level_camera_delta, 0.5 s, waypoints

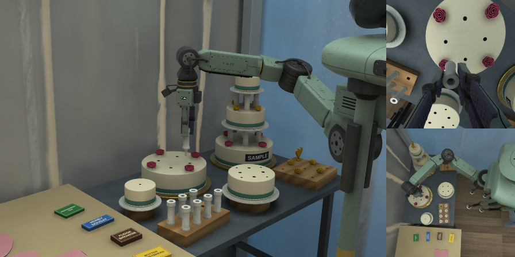R -12 505 1610, 0 100 -1, 23 1 97, 23. Base. Camera 727, 1 30 96, 100 -2 0

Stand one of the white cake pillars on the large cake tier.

R469520601500500500499 B500500500
